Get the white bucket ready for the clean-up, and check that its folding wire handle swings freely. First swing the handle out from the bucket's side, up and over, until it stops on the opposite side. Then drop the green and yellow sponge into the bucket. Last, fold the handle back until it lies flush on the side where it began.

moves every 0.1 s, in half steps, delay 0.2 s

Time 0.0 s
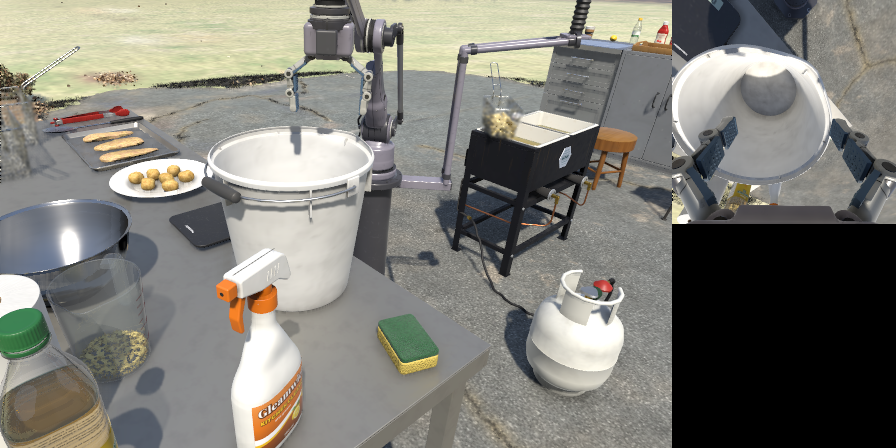C529 R497555451500600500599500488106

hold
R498502502500504498500
R496504504502510494500
R490506507503520484500
R485508509504530476497
R481510511506540469500
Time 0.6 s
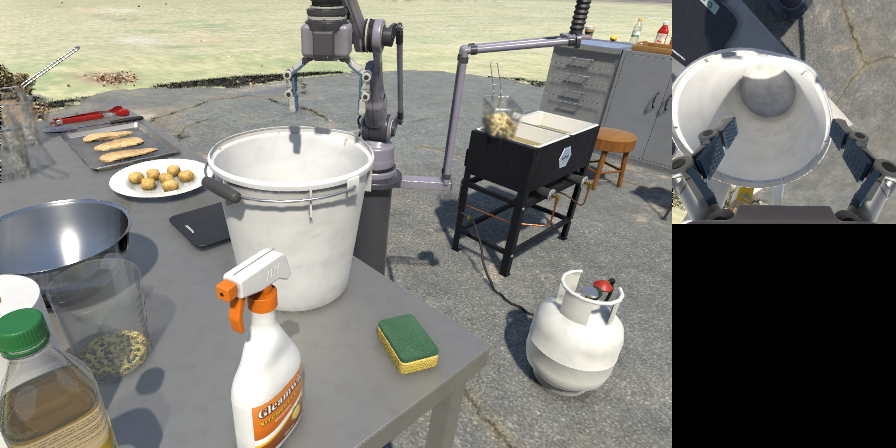C529 R496555451506600500598494480106

R479510510507546465497
R477508508507548463500
R476506506509546463497
R474504504511546463500
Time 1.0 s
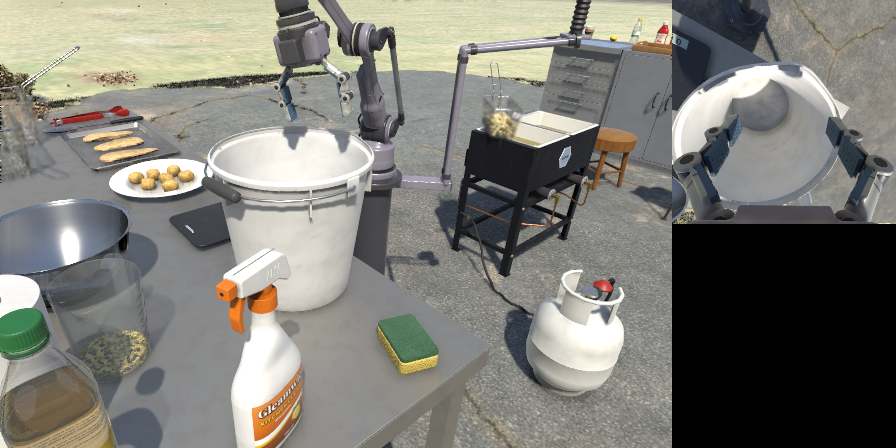C529 R493557453527596500585476454100

R472502502511546463496
R470500500513546463500
R470500498515544463495
R468498496515542463500
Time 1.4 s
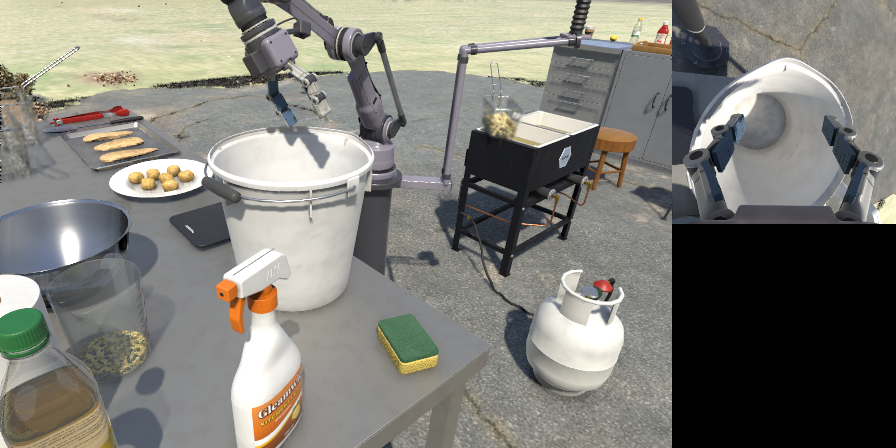C529 R486558454554584492550460423093

R464496497515542461495
R460494497517542461500
R456494497519542460495
R454492495519540459500
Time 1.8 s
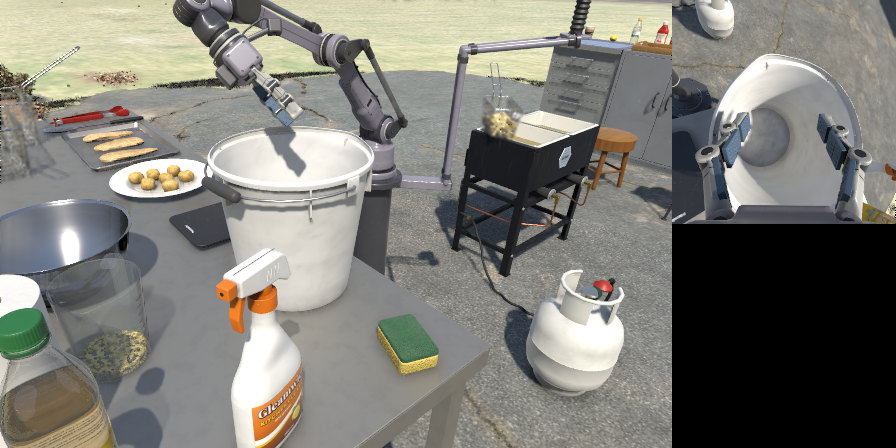C529 R479557454570569482516460410082

R449492494519538459495
R448494496521536458500
R445496494523536456497
R443496492525536456500
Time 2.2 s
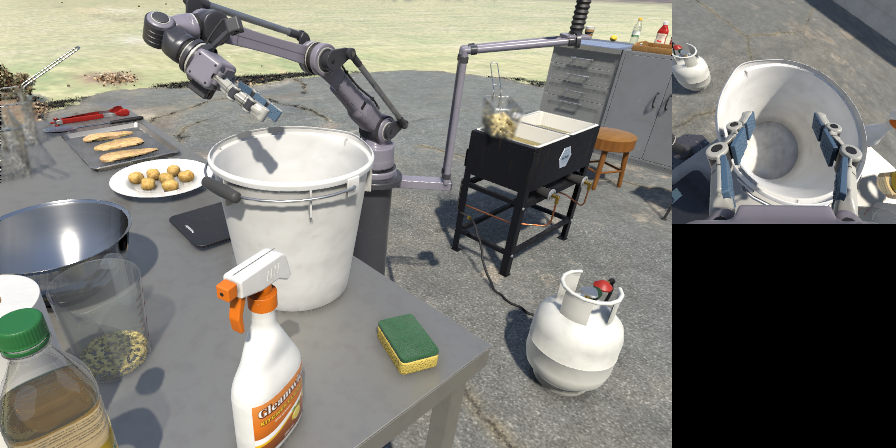C529 R467555453582546466474478406072

R445498490525534456497
R447502488527532456500
R449506488529530456500
R451512486531528456500
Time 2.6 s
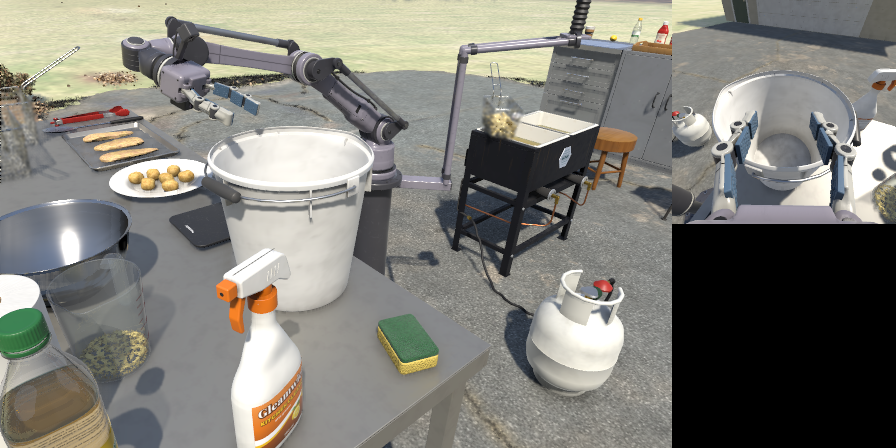C529 R456555451584526452448508415065

R455516481531526456500
R456520479533524455500
R460522475535524455500
R464526475535522455500
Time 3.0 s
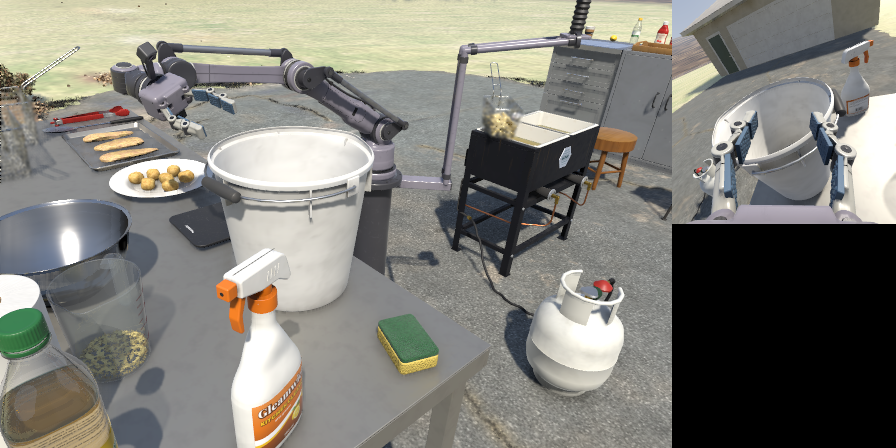C529 R445558447579511440442545432065

R468530472535520455500
R470532472537518455500
R474536470537516453500
R478536468535514455500
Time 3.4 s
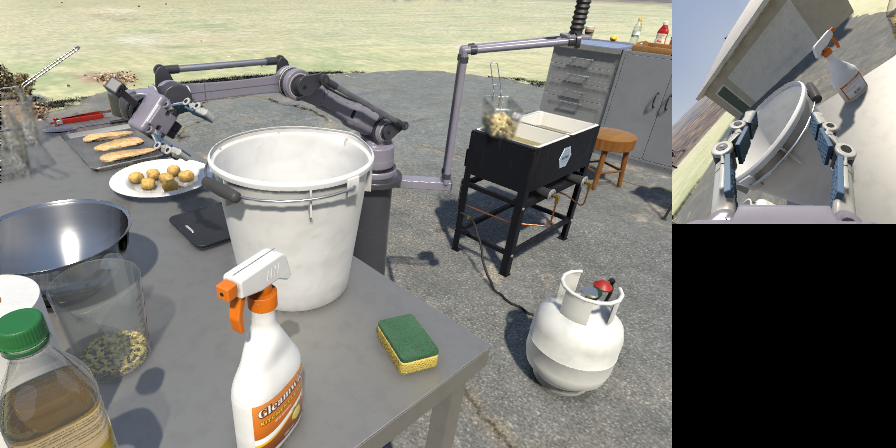C529 R439564442573503431452574453065

R484534467531514460500
R490526473524512468500
R498520478516506479500
R503510486509502489500
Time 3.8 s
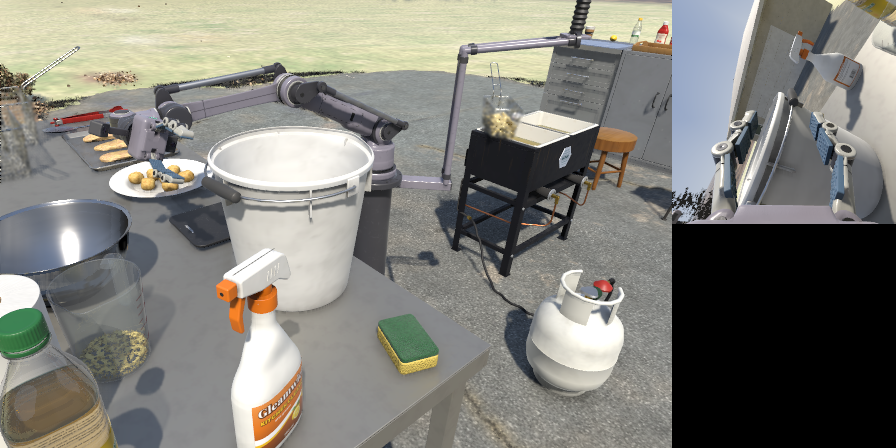C529 R434571436565498424476594477065

R504502494504502496500
R502500500
hold
hold
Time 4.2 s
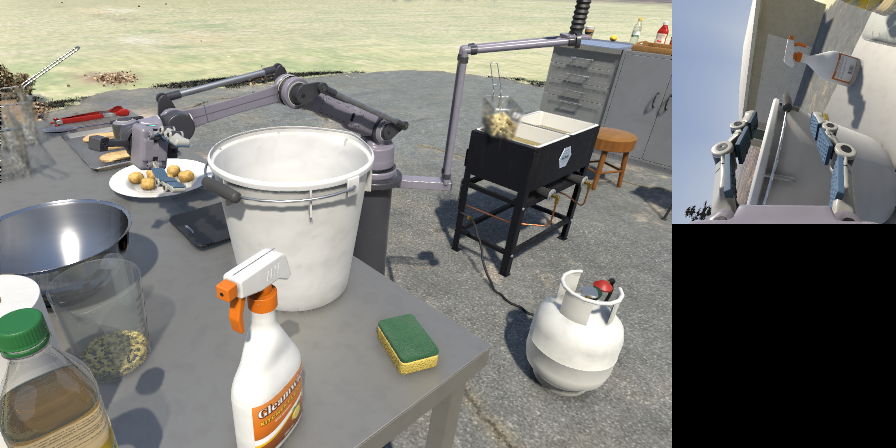C529 R435573433563498423483597483065

R506500496
R515500489
R534498477
R554496470
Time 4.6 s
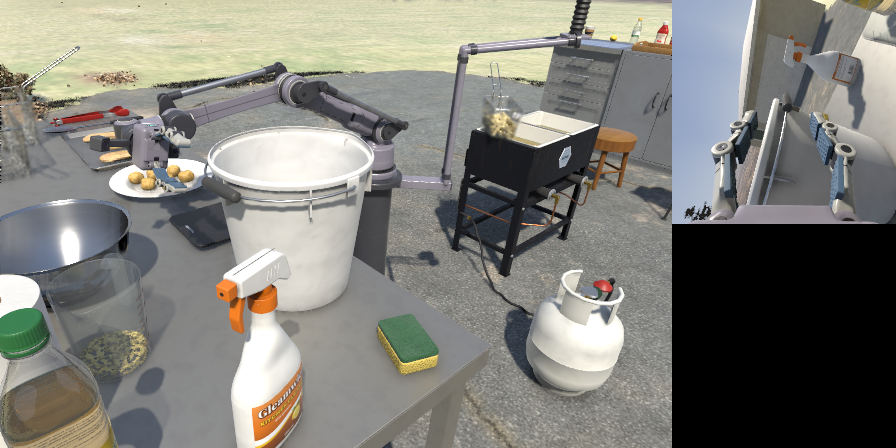C529 R436573432564498423483597483065

R558496464
R544498465
R530496470
R518490479
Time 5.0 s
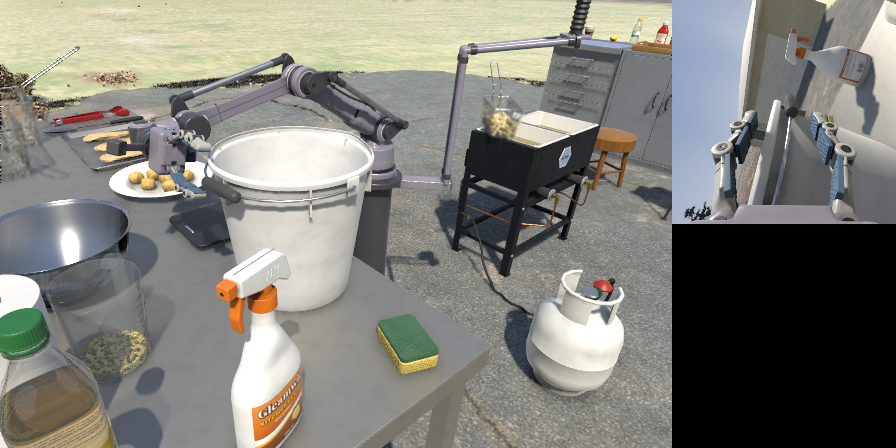C529 R447572425563498423483597483065

R507482485
R499472492
R498464496498500502500
R498456500496500502500
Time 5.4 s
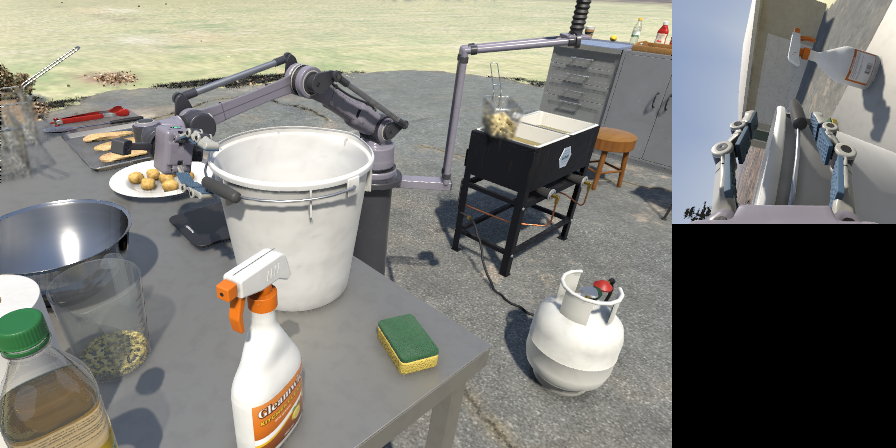C529 R449568422564498423483597483065

R502448504492500505500
R507444508489500511500
R513442513481500519500
R519442519474498526490
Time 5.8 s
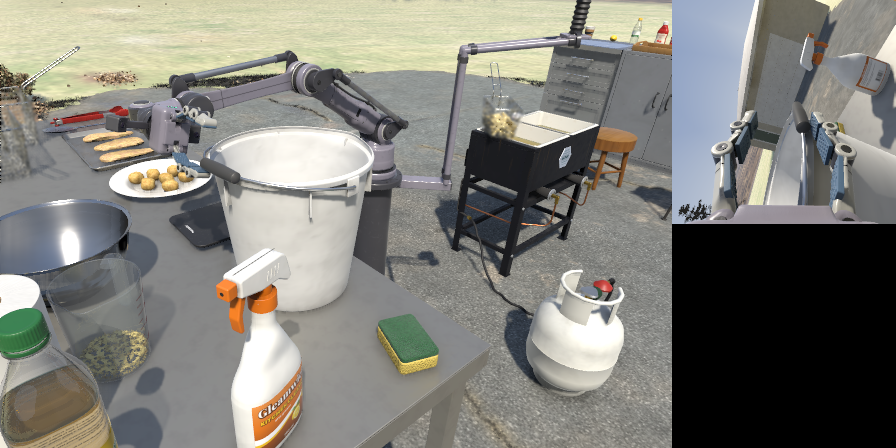C529 R450558422564497423478595478065

R528442528466496535500
R537444533461492545472
R543454535462488551500
R547464533466484553482
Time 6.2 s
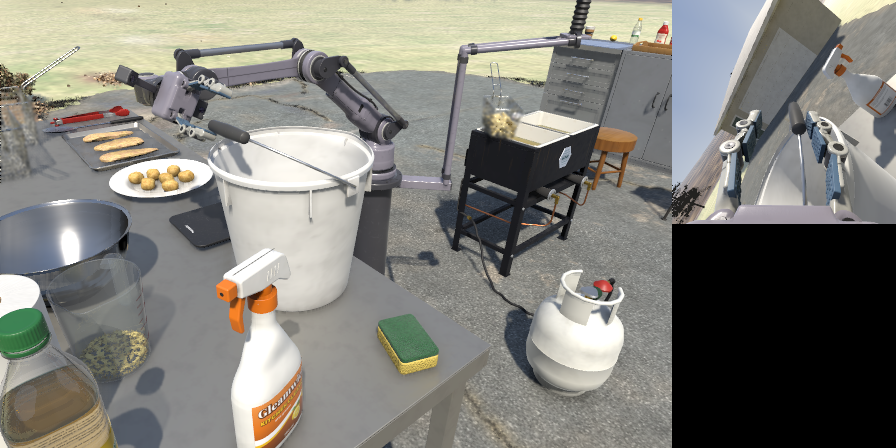C529 R455546428567497426456579457044

R549472533468484556500
R549476537472486558500
R549480541476488560500
R551484544478490562500
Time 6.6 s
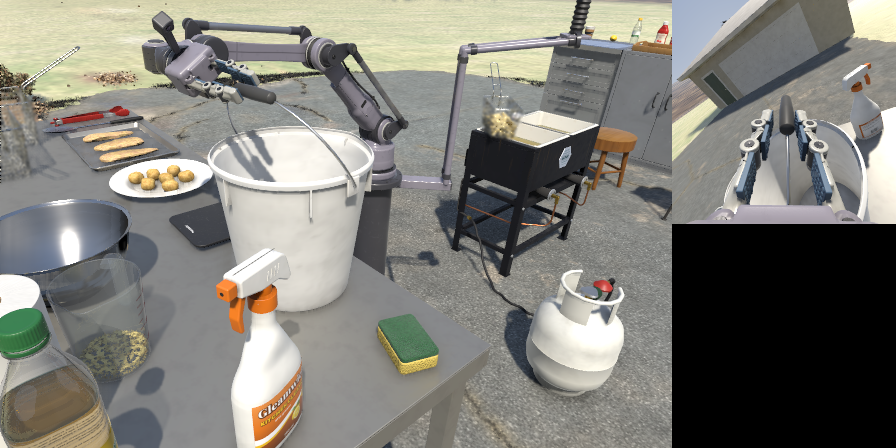C529 R464539434573508432437548438027

R551488544481492564500
R549494545483496565504
R551502544483500565500
R551510544485504565525
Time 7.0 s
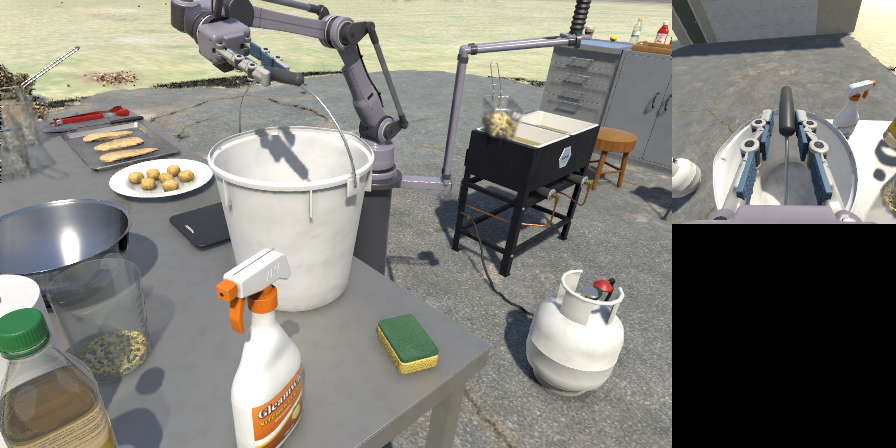C529 R476536444566535433429500430027

R551518540487508565500
R549524537489512563538
R549532541492516561500
R550540551496520556500
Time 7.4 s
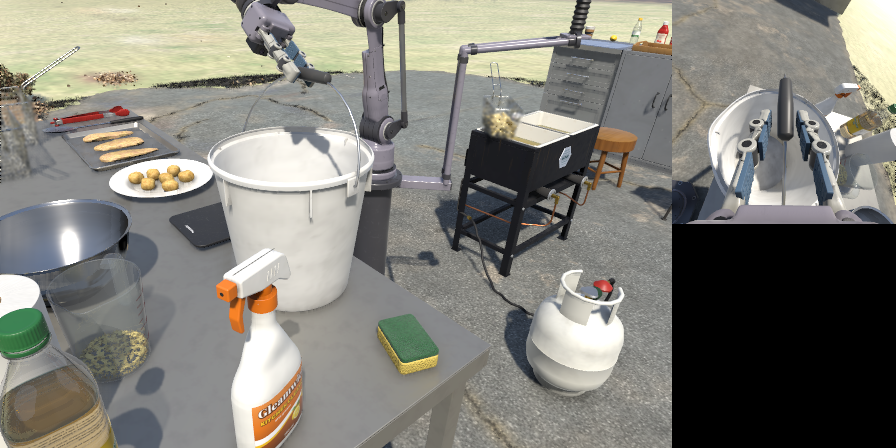C529 R487539453540554426435460436051

R544550553499520546500
R538558549504518532500
R529562536507516520500
R522562522507512514500
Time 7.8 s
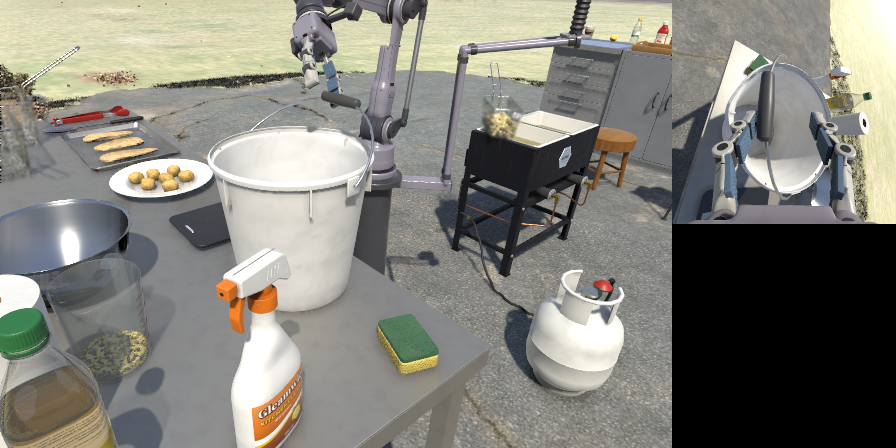C529 R497550463509562422445438444065

R515558513505508510500
R509552507504506506500
R506546504
R506540504
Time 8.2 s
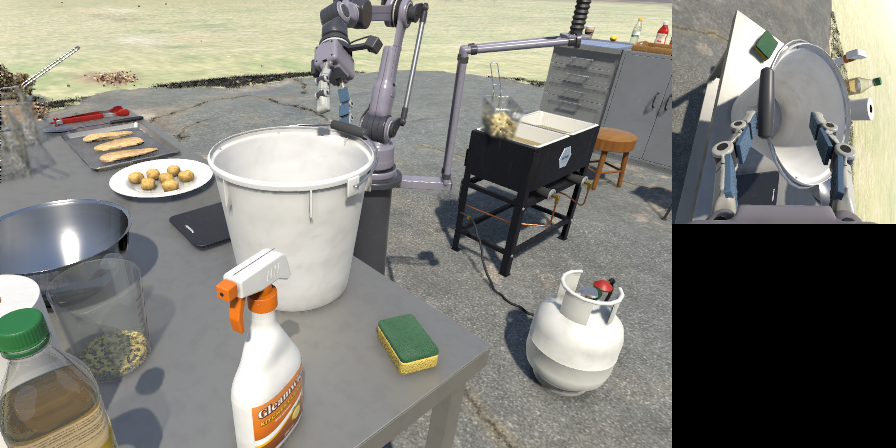C529 R501563467498565424446436446065

R504534506502500500500
R504528504
R502518502
hold
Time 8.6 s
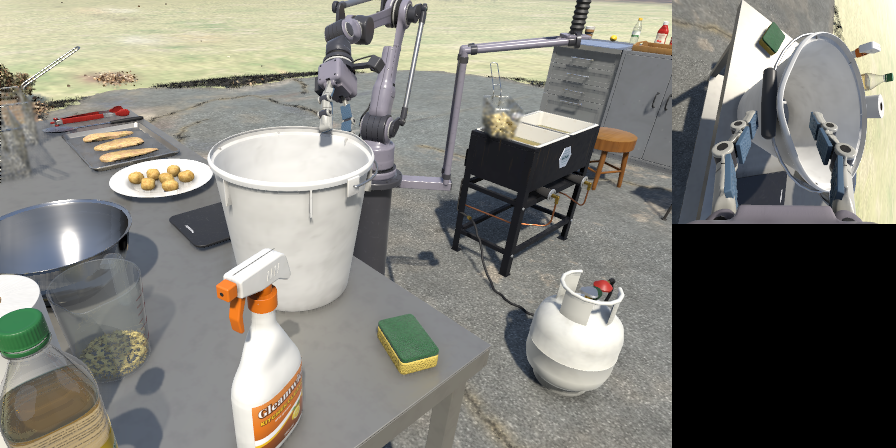C529 R502570468498566425445436445065

hold
R500498502
R503492510
R507484518500500502500
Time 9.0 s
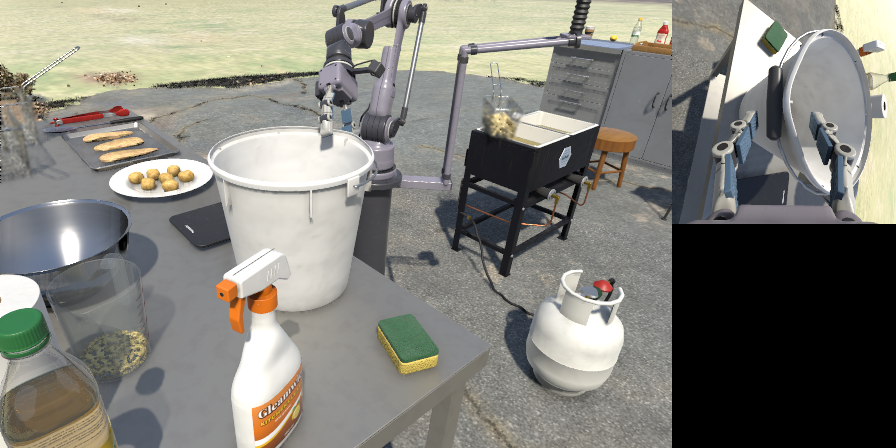C529 R502571468498566425445436445065

R525474514505496508500
R548468500509490515500
R566476471512484525500
R574490440516480531500
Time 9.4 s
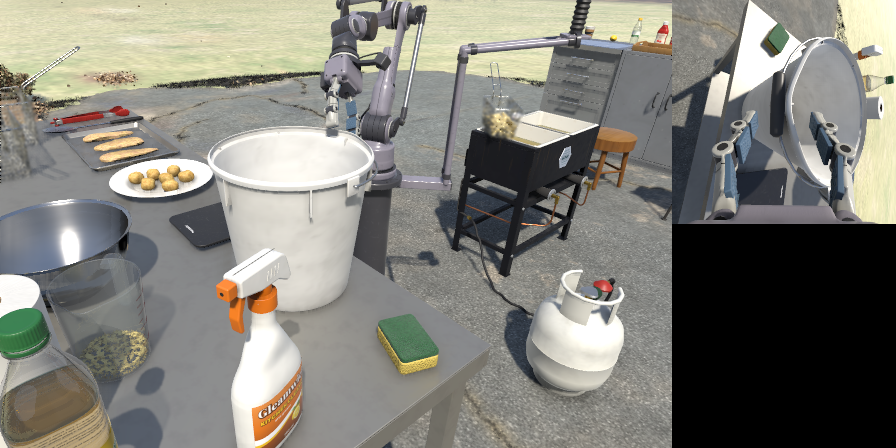C529 R508566470496569427451435441065

R574506420518478533500
R566520415520478533503
R554534414522480532500
R544546413524482530512
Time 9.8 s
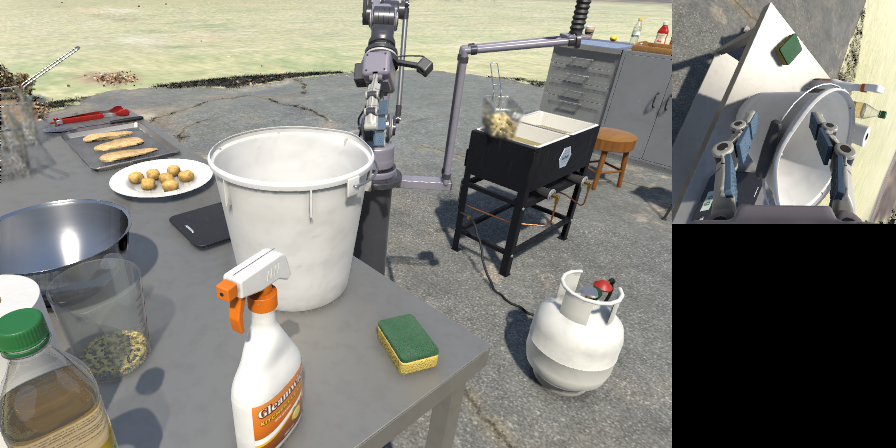C529 R523567455490576436477436427065

R536556411524482530500
R530560412524482530512
R526562414524484528500
R524562414524484526512
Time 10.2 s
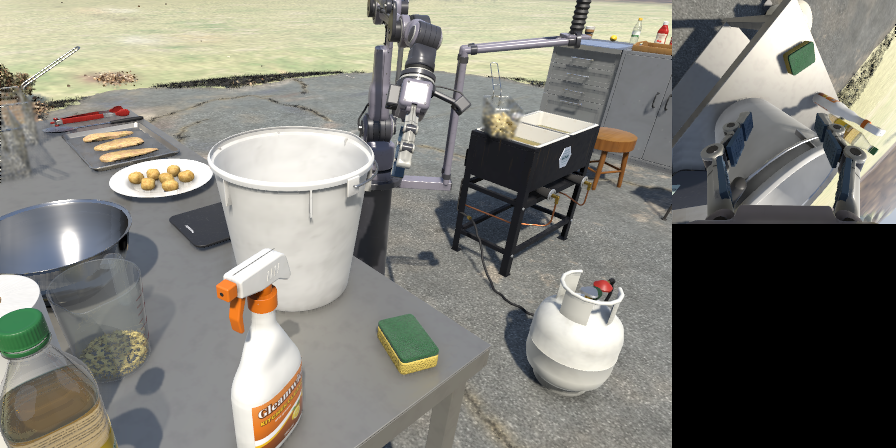C529 R530577438480583447499446416079

R524564414524484528500
R526564414524484528508
R526562414522484526500
R524558416522484526500
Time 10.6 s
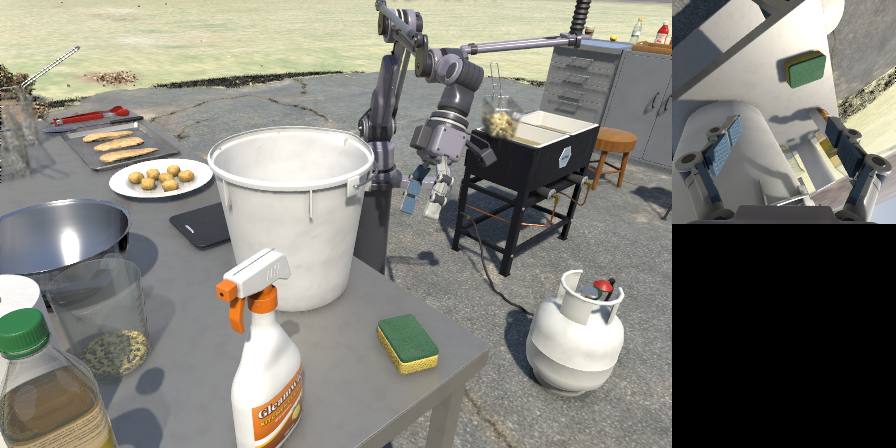C529 R536590419467586460519465408101

R516560423520486525500
R511560431518488521500
R500548450511492513500
R494532472504496506500
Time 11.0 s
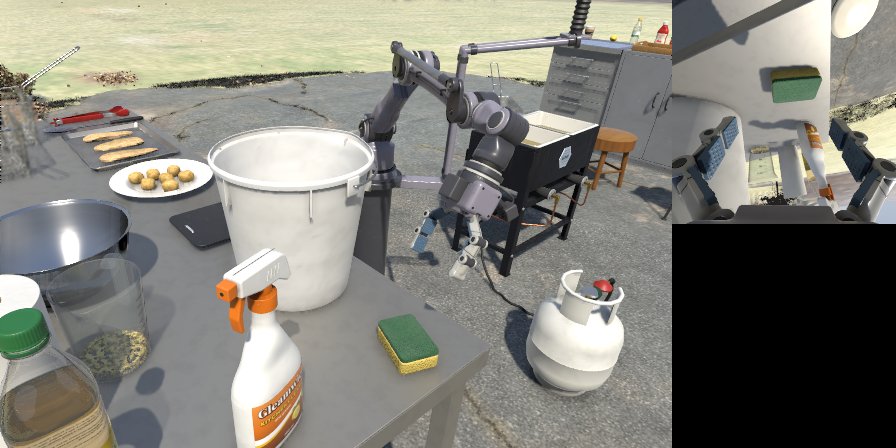C529 R540605400454584471535487407105

R493518488
R498506496
hold
hold
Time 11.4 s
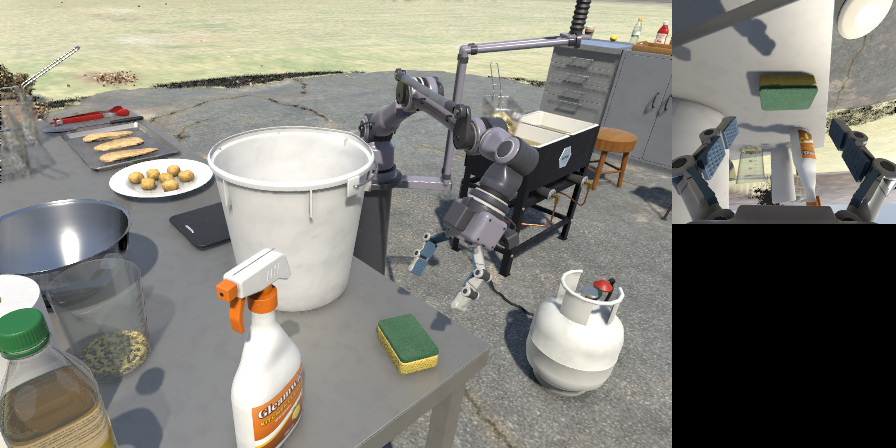C529 R539610397452583472537490408105

R496510494
R491524489502498500500
R481546481504496502500
R474564476504496502500
R470566474
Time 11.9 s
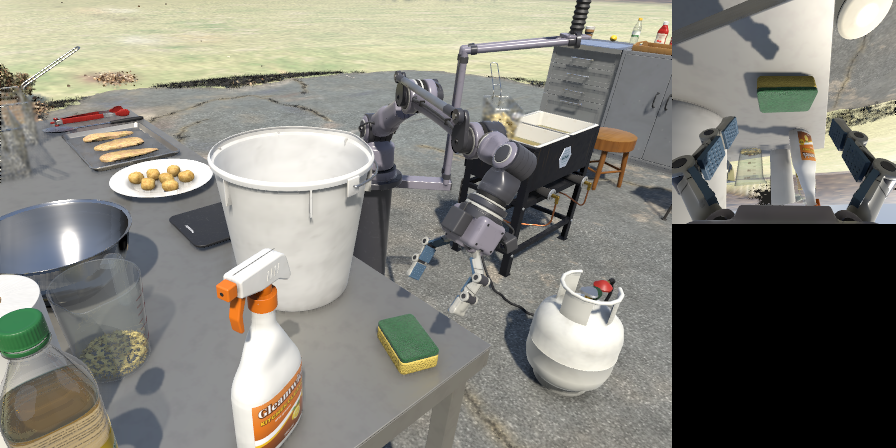C529 R538613395452583472538491408105

R470560478
R475544484
R485528491
R494514496
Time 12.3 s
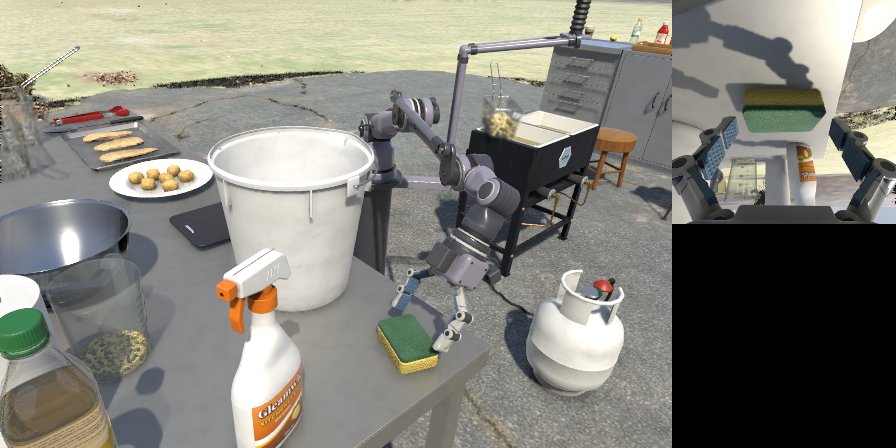C529 R531627390452583473539492408105

hold
hold
R500498500502500500471
hold
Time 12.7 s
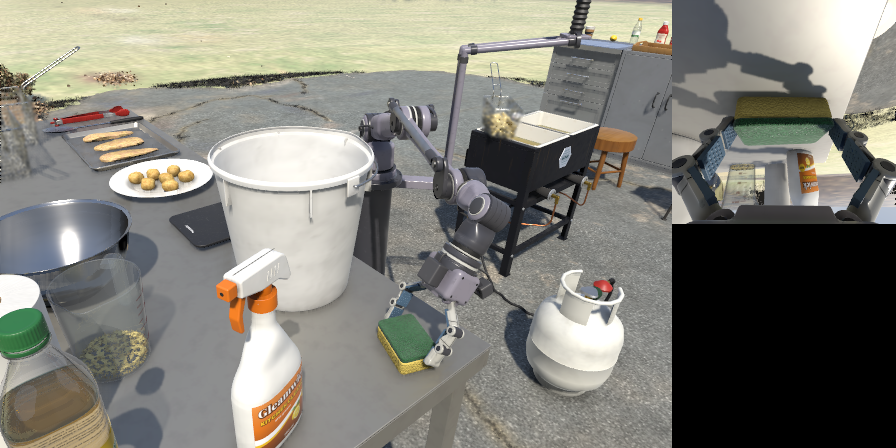C529 R530629389452584473539492408105

R500500500500500500500
hold
hold
hold
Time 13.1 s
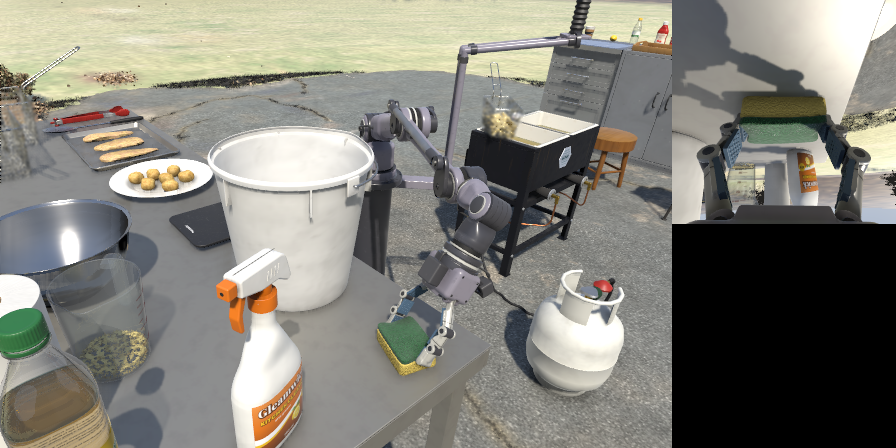C529 R530629389452584473539493408078

R500504500500500500497
R502498502
R508488503
R519470511
